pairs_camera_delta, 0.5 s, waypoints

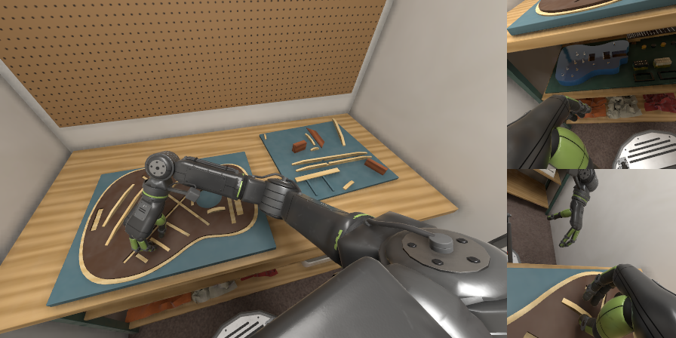R -270 196 525, -9 70 71, -46 60 -66, 19, tips 16 30 124, 24 64 126, 6 64 125, -10 40 66, -22 39 60. L -254 515 419, 37 57 74, 59 47 -66, 96, tips 15 12 123, 21 -106 124, 4 -106 125, -13 -107 122, -28 -104 102. Base. Head -29 46. Camera 1433, 0 -70 -72

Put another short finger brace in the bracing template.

R: position x=+28 y=-39 z=-8 rotation rx=+0.0 ry=+4.7 rz=+4.8 thumb thumb_x=+0 thumb_y=-1 thumb_z=+0 index index_x=+0 index_y=+0 index_z=+0 middle middle_x=+0 middle_y=+0 middle_z=+0 ring ring_x=+0 ring_y=+0 ring_z=+0 little little_x=+1 little_y=+0 little_z=+0 | L: position x=+0 y=+0 z=+0 thumb thumb_x=+0 thumb_y=+0 thumb_z=+0 | base forward=+0 left=+0 turn_left=+0.0 | head pan=+0.1 tilt=+0.0
